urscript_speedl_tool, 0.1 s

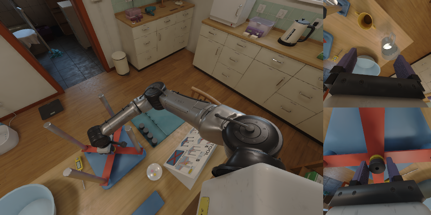R -287 703 218, 0 100 0, 7 0 -100, 46. L -311 499 -301, 0 100 0, -38 0 -92, 94. Base. Camera 809, 0 81 58, 100 0 0

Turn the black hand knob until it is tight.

speedl(in_tool([0.001, 0.005, 0.000, -0.01, 0.01, -1.98]), a=5) # right
rq_move(130) # right
speedl(in_tool([0.000, 0.000, 0.000, 0.00, 0.00, 0.00]), a=5) # left
rq_move(0) # left
set_base([0.000, 0.000, 0.00])
